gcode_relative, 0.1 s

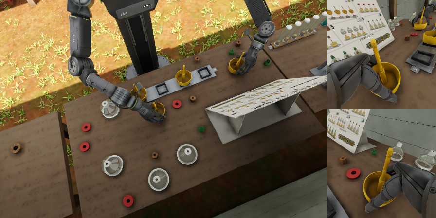R 586 -82 41, -15 48 -86, 96 30 0, 81, tips 15 -13 102, 18 86 105, 3 81 105, -10 78 102, -23 79 90. L 512 396 41, -21 -45 -87, -90 43 0, 81, tips 14 12 103, 18 -85 106, 3 -80 105, -11 -77 102, -23 -77 91. Base. Camera 915 -108 841, -38 7 -92, 36 93 -8

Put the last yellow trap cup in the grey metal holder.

T1 G91 G1 X-0.3 Y2.1 Z8.9 A0.0 B0.0 C0.0 S67.9
T1 M100 (index) 0.4 -2.0 0.0
T1 M100 (middle) -0.1 -1.1 -0.1
T2 G91 G1 X0.1 Y-3.1 Z8.0 A0.0 B0.0 C0.0 S67.3
